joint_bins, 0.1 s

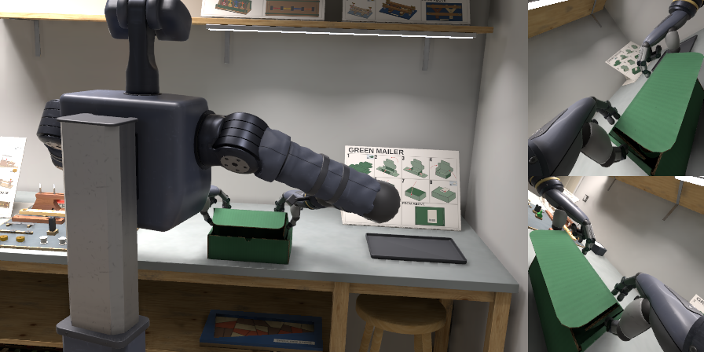R joints 46 58 -65 99 103 -20 -42, 561 -170 968, 28 36 -89, 55 70 45, 40, tips 14 22 124, 24 79 125, 6 75 124, -10 40 63, -21 39 57. L joints 61 38 -97 119 -7 -62 86, 511 29 968, 41 -17 -89, -82 35 -45, 46, tips 14 -17 124, 24 -79 125, 7 -77 125, -10 -40 65, -21 -39 59. Torso joints 787. Base. Camera -1027 -675 1504, 91 33 -23, 35 -94 3

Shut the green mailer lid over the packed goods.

134 127 124 126 123 116 133 138 128 127 128 128 129 128 128 129 128 128 128 128 128 128 129 134 129 126 128 146 133 119 141 128 128 128 128 127 128 128 127 128 128 128 128 128 128 128 128 128 128 128
